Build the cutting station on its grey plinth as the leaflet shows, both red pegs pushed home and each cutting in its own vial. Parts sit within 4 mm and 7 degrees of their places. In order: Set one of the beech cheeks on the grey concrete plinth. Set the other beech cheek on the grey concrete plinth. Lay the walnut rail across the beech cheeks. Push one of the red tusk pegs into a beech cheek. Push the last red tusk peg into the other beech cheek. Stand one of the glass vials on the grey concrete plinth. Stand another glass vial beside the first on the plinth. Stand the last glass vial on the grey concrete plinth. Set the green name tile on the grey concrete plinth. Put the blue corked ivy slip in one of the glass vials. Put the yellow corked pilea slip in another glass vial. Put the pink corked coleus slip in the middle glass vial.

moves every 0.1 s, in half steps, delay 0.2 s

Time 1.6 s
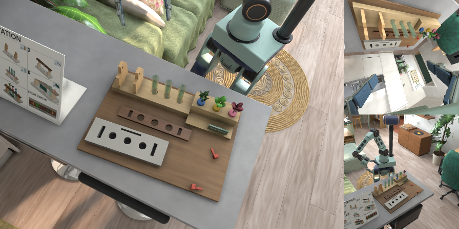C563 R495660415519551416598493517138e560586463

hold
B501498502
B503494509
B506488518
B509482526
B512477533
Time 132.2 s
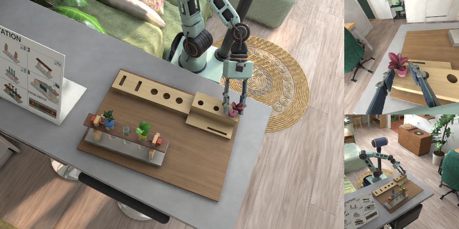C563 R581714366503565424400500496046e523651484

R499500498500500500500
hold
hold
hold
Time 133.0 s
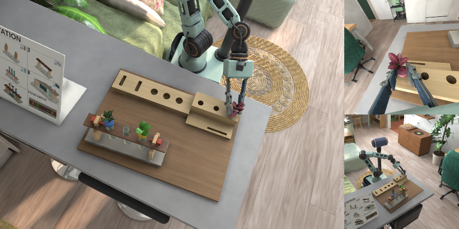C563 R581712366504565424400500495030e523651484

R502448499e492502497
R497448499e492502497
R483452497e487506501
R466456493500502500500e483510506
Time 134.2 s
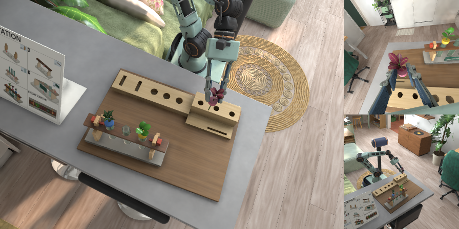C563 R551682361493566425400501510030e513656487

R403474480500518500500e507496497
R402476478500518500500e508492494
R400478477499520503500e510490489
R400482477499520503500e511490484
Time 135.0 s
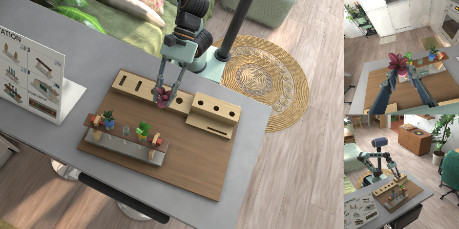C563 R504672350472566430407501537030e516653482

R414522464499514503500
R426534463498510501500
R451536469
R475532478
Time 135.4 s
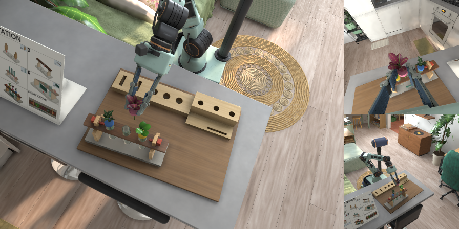C563 R485677343465566433412500547030e517651474

R491520489
hold
hold
R502500499
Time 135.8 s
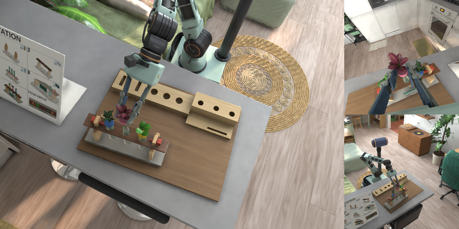C563 R481681340464565433412500547030e517651472

hold
R502500499
R502500499
hold
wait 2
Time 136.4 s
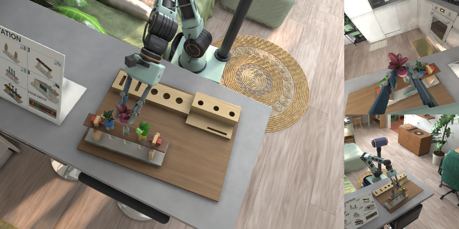C563 R482681340464565433412500547030e517651472

R500514500502502499500
R499528498501502497500
R499540498
R498546501e496502506
R500546500e498502505
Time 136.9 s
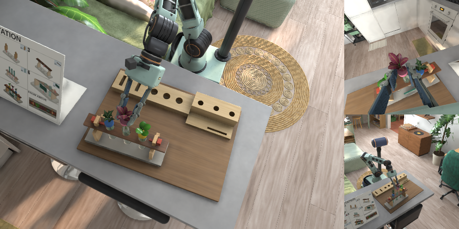C563 R482684339464566434412501548030e517651472

R500540500e499500503
R501522502e501500502
hold
hold
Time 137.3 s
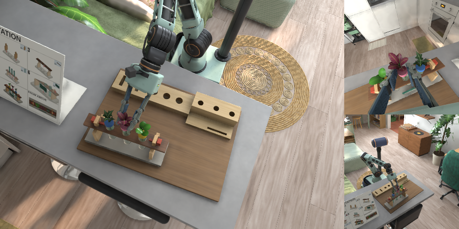C563 R481694339465566434412501548030e517651473

hold
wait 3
R498500501
hold
hold
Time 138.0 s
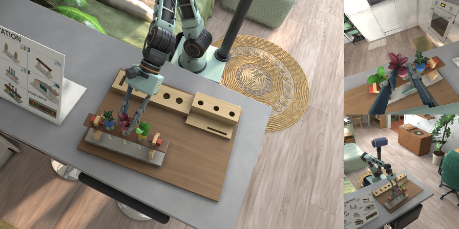C563 R481694340465566434412501548030e517651473

hold
R500506500
R500514500
R500518500
R500516500
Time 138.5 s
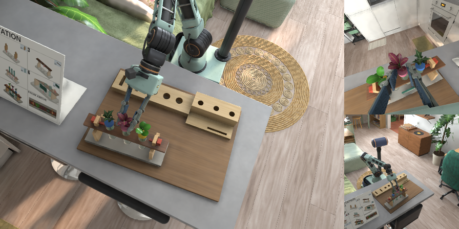C563 R481696340465566434412501548030e517651473

R500510500
hold
hold
hold
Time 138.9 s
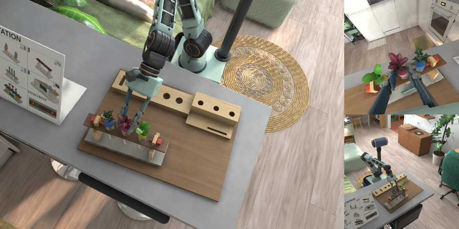C563 R481698340465566434412501548030e518650473

R500498500500500500512
hold
R500500500
hold
R503494507
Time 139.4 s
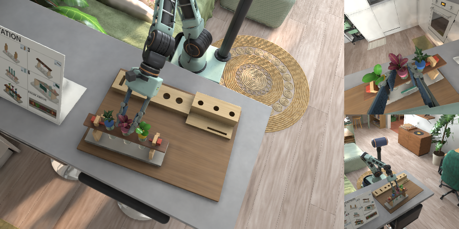C563 R481698340465566434412501548041e518650473

R511482519
R517468532
R523456542e495510542
R525446546e491514543
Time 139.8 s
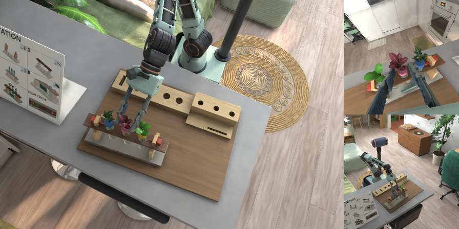C563 R483695342464566434412501548042e518651477

R526436548e494514540
R525432546e497512532
R523430542e500508524
R519438533500500500528e500504515
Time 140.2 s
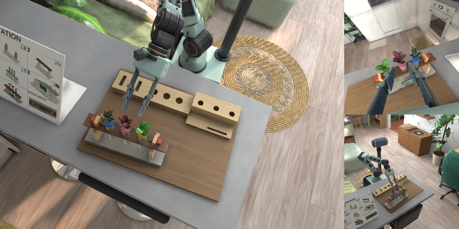C563 R488683353464566433412501548042e517654486

R513454525
R507474515
R502490505
hold
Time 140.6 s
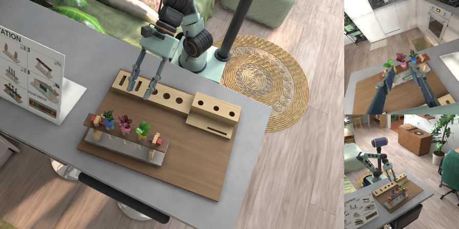C563 R492671360464565433412501548057e517655489

R502500499
hold
hold
hold
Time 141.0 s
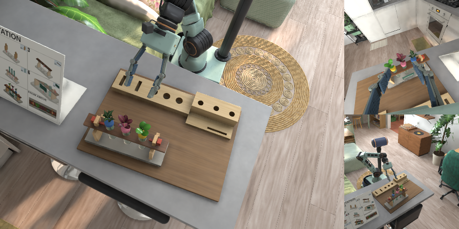C563 R492671360464566433412501548070e517655488

hold
hold
hold
hold
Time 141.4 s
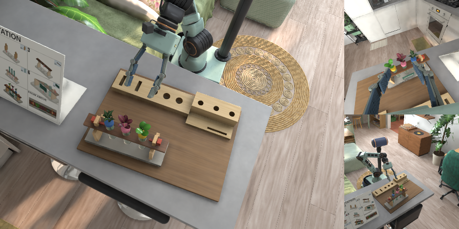C563 R492671360464566433412501548070e517655488

hold
hold
hold
hold
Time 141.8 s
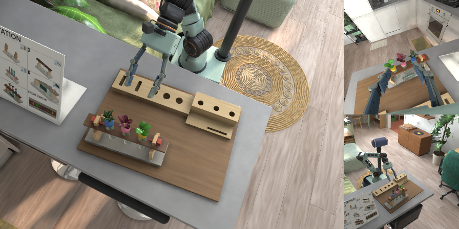C563 R492671360464566433412501548070e517655488

done
